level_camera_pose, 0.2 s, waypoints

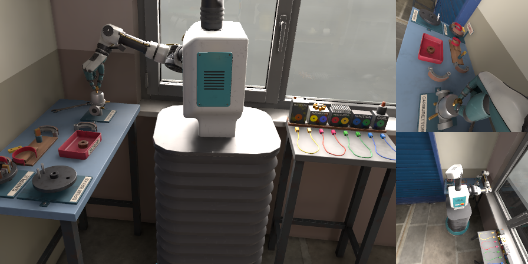R -420 580 1467, 0 100 0, -65 0 -76, 2, tips 15 35 124, 16 58 125, 7 45 63, -10 42 56, -22 42 51. Base. Camera 727, 2 47 88, 100 -4 0
R395645617500600500435500424002t500500500i500500500m500500500r500500500l500500500 B500500500

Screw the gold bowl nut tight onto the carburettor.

R395645617500600500435500424000t502514495i502485494m500500501l501499500
